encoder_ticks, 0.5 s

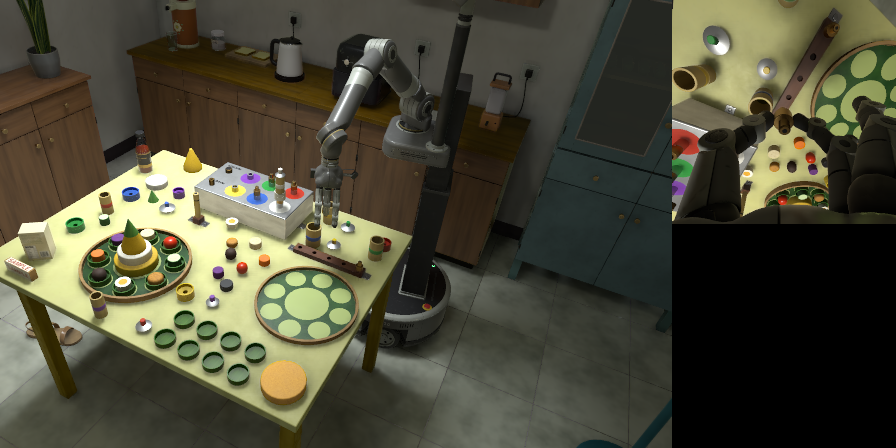R joints -56 42 19 84 -30 62 -44, 282 603 1061, -1 7 -100, -26 96 7, 22, tips 0 -25 176, 30 97 175, 0 21 178, -30 101 174. Torso joints 872. Base. Camera -55 2080 2133, 16 -78 -60, -96 -25 8
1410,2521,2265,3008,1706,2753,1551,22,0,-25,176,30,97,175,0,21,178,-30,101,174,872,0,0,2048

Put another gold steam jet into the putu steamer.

1531,2458,2282,2991,1700,2861,1345,7,0,-16,173,30,95,176,0,8,174,-30,99,175,872,0,0,2048
